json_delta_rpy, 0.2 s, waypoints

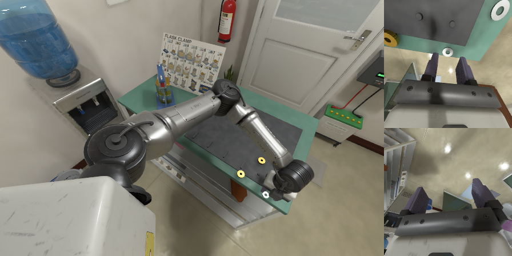R 479 -335 299, 0 0 -100, 0 -100 0, 94. L 491 202 52, 0 0 -100, 72 -69 0, 40. Base. Head 83 53. Camera 169 74 674, 7 60 -80, 99 -12 0

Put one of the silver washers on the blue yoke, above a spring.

{"right": {"position": {"x": -0.2, "y": -0.1, "z": 0.0}}, "left": {"position": {"x": -0.4, "y": 0.0, "z": -20.4}}, "head": {"pan": -0.1, "tilt": 0.0}}
